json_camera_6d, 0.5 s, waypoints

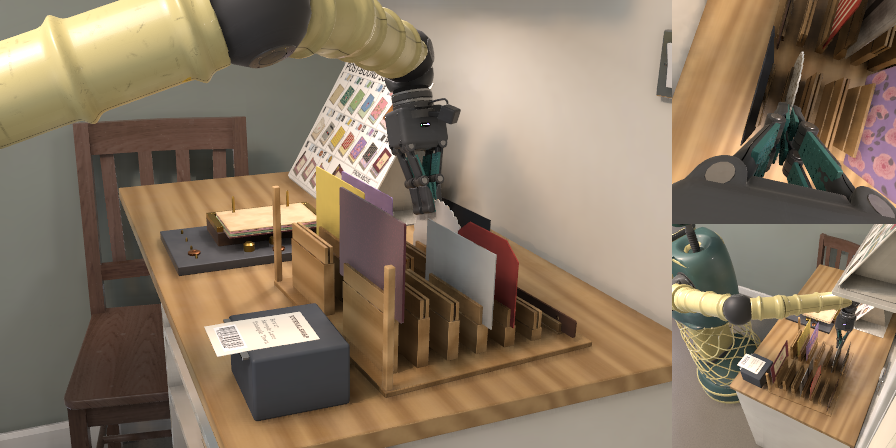R 141 -33 1200, 14 99 0, -91 13 -39, 1. Base. Camera 463, 0 -95 -31
{"arm": {"position": [0.141, -0.033, 1.200], "rotation": [0.385, -0.055, -0.921, -0.912, 0.132, -0.389], "gripper": 0.001}, "base": [0.000, 0.000, 0.000]}

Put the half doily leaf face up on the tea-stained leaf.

{"arm": {"position": [0.131, -0.091, 1.185], "rotation": [0.432, -0.019, -0.902, -0.889, 0.161, -0.429], "gripper": 0.000}, "base": [0.000, 0.000, 0.000]}
